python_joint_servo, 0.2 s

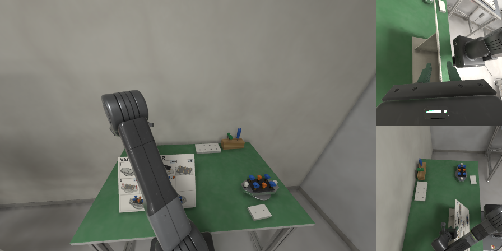R joints -34 42 74 -14 107 117, 466 140 1118, -42 -56 -71, -87 1 50, 39. Torso joints 533. Base. Camera -78 -6 1601, 87 -7 -49, -8 -100 0
arm.servo_j([-0.599, 0.735, 1.285, -0.236, 1.859, 2.037])
arm.gripper.move(0.039)
torso.move(0.533)
base.move(0.000, 0.000, 0.000)

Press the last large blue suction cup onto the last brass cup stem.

arm.servo_j([-0.589, 0.726, 1.350, -0.240, 1.801, 2.042])
